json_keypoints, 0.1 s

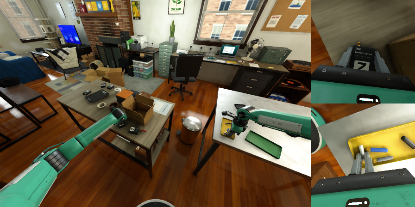R 547 -510 86, 0 1 -100, 82 -57 -1, 9. L 718 300 18, 44 23 -87, 48 -87 1, 54. Base. Head 0 40. Camera 140 -1 710, 76 0 -65, 0 -100 0
{"right": {"points": [547.9, -510.3, 206.0, 535.5, -501.5, 86.1, 559.2, -517.9, 85.9]}, "left": {"points": [665.0, 272.0, 122.4, 735.8, 267.7, 18.7, 699.8, 332.7, 18.1]}, "base": [0.0, 0.0, 0.000], "head": [-0.001, 0.698]}

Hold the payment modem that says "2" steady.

{"right": {"points": [547.8, -510.4, 205.6, 536.4, -502.3, 85.7, 558.1, -517.3, 85.6]}, "left": {"points": [665.0, 271.8, 122.6, 733.2, 272.1, 18.8, 702.2, 328.3, 18.3]}, "head": [0.001, 0.698]}
